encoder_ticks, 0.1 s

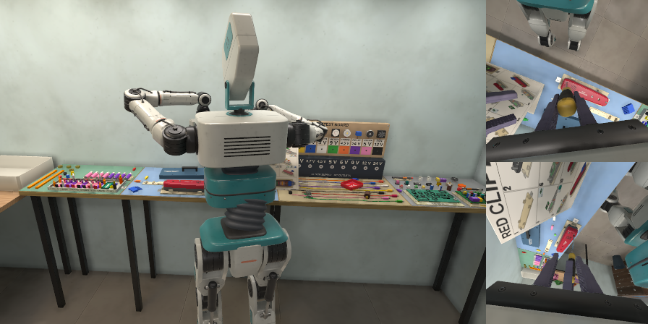R joints 73 44 -59 118 -78 72 -19, 391 -14 253, 0 68 -73, -100 0 0, 44. L joints 113 33 -97 115 110 -88 -83, 368 102 222, 0 1 -100, -28 96 1, 35. Torso joints 381. Base. Camera -1049 264 712, 91 -23 -35, -24 -97 2
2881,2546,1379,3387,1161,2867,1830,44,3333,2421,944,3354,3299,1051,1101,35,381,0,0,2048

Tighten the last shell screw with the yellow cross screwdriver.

2884,2509,1362,3369,1133,2858,1845,44,3340,2421,949,3351,3308,1045,1122,1,381,0,0,2048
